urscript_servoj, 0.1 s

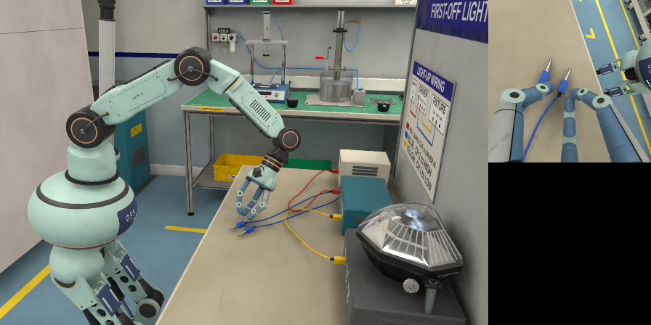R joints -3 48 80 156 -78 62, 461 -70 42, -46 -42 -78, -68 73 1, 18, tips 0 -34 147, 7 4 147, -8 4 147. Torso joints 285. Base. Camera 599 -1148 608, -12 93 -35, 99 13 0
servoj([-0.0590, 0.8311, 1.3933, 2.7231, -1.3632, 1.0872])
rq_move(223)
set_thumb([0.000, -0.034, 0.147])
set_index([0.007, 0.004, 0.147])
set_middle([-0.008, 0.004, 0.147])
set_torso([0.285])
set_base([0.000, 0.000, 0.0000])

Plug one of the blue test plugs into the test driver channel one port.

servoj([-0.0556, 0.8402, 1.4356, 2.7036, -1.3026, 1.0878])
set_thumb([0.000, -0.034, 0.146])
set_middle([-0.007, 0.004, 0.147])
set_base([0.000, 0.000, -0.0002])
